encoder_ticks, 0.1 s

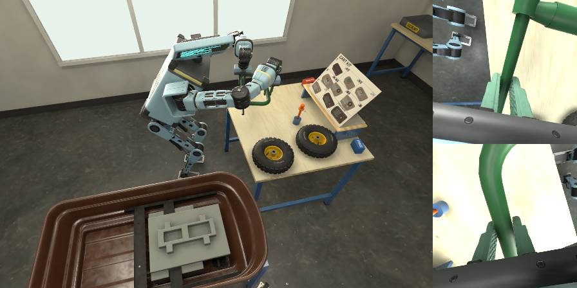R joints 134 14 -86 69 100 -100 -33, 590 -68 261, -1 1 -100, -100 1 1, 25. L joints 135 19 -80 106 105 -100 -1, 426 32 266, 0 0 -100, 100 -1 0, 15. Torso joints 327. Base. Camera 303 -1301 1227, -2 64 -77, 100 4 0
3578,2209,1065,2833,3181,907,1668,25,3583,2264,1134,3251,3247,913,2034,15,327,0,0,2048

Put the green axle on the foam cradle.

3578,2212,1067,2833,3182,907,1663,0,3584,2263,1135,3251,3248,913,2037,0,327,6,-7,2030
